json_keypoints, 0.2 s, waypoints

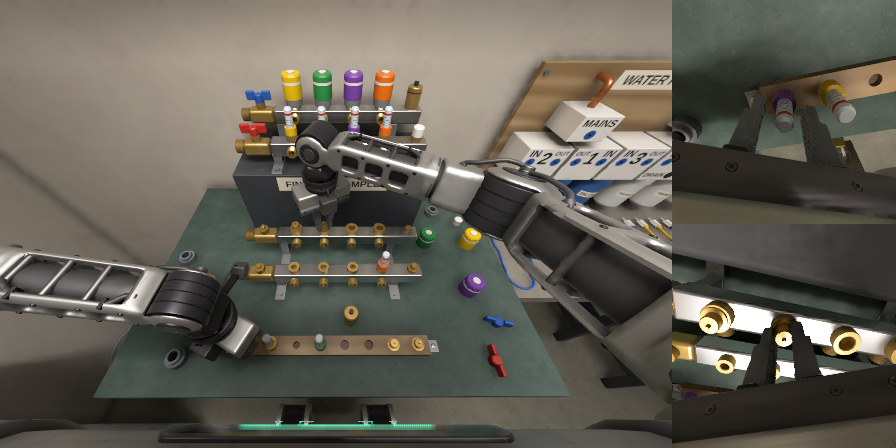R 463 30 919, 0 0 -100, 43 -90 0, 16. L 222 182 853, 1 0 -100, -42 -91 0, 37. Base. Head 0 50. Camera 117 0 1331, 64 0 -77, 0 -100 0
{"right": {"points": [462.7, 30.0, 1038.9, 455.5, 46.2, 918.9, 470.9, 13.6, 919.0]}, "left": {"points": [221.7, 182.0, 973.1, 210.3, 156.3, 853.0, 234.6, 208.3, 853.3]}, "base": [0.0, 0.0, 0.000], "head": [0.000, 0.874]}

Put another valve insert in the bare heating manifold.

{"right": {"points": [462.9, 30.4, 1038.4, 453.2, 51.2, 918.3, 473.4, 8.7, 918.5]}, "left": {"points": [222.2, 182.7, 952.9, 217.7, 173.1, 833.0, 226.2, 191.6, 832.9]}, "base": [-0.5, -0.1, 0.000], "head": [-0.001, 0.871]}
